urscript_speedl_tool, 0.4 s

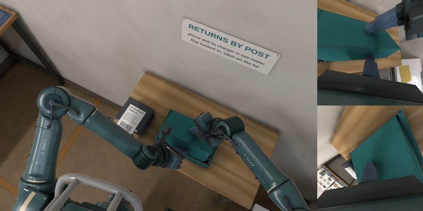R 92 928 300, -44 86 25, 52 47 -72, 0. L 49 942 222, 60 77 24, 69 -33 -65, 0. Base. Camera 1055, -4 92 40, 100 4 0

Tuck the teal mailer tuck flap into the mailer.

speedl(in_tool([-0.002, 0.002, 0.005, 0.00, 0.00, 0.00]), a=5) # right
rq_move(255) # right
speedl(in_tool([0.012, -0.008, 0.018, 0.00, 0.00, 0.00]), a=5) # left
rq_move(255) # left
set_base([0.000, 0.000, 0.000])
